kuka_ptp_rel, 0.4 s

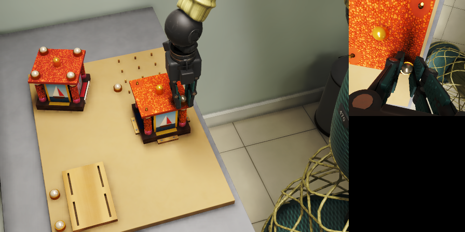R joints 155 8 14 127 -24 -33 114, 575 -148 159, -1 1 -100, -99 -11 1, 21. Torso joints 595. Camera 691 693 1077, -7 -64 -76, -99 11 0

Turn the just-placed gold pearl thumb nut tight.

PTP_REL {A1 0.06, A2 0.44, A3 0.10, A4 0.03, A5 -0.52, A6 -0.23, A7 0.39}
GRIP(39.9)
SET_torso({t1 -1.1})
